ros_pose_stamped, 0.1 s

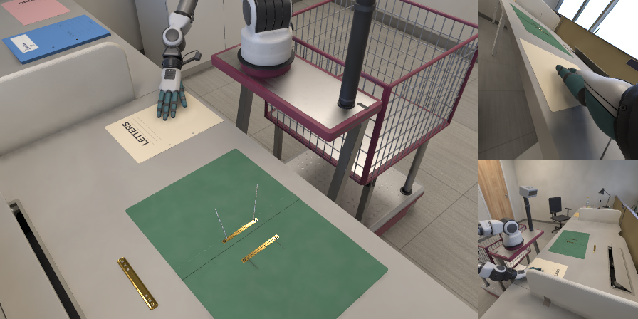R 524 -258 710, 19 19 -96, 64 72 27, 30, tips 57 103 74, 27 144 97, 4 154 101, -17 145 97. Camera 1065 768 1555, -45 -57 -68, -78 63 -1
pose: {position: {x: 0.5238, y: -0.2578, z: 0.7099}, orientation: {x: 0.355, y: 0.925, z: 0.125, w: 0.053}}
gripper: {position: 0.0305}
thumb: {thumb_x: 0.0572, thumb_y: 0.1034, thumb_z: 0.0743}
index: {index_x: 0.0268, index_y: 0.1436, index_z: 0.0966}
middle: {middle_x: 0.0040, middle_y: 0.1541, middle_z: 0.1014}
ring: {ring_x: -0.0174, ring_y: 0.1449, ring_z: 0.0973}

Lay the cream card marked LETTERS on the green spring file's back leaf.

pose: {position: {x: 0.4982, y: -0.2736, z: 0.7084}, orientation: {x: 0.356, y: 0.926, z: 0.120, w: 0.049}}
gripper: {position: 0.0251}
thumb: {thumb_x: 0.0552, thumb_y: 0.1044, thumb_z: 0.0743}
index: {index_x: 0.0269, index_y: 0.1429, index_z: 0.0973}
middle: {middle_x: 0.0050, middle_y: 0.1471, middle_z: 0.1084}
ring: {ring_x: -0.0173, ring_y: 0.1445, ring_z: 0.0969}
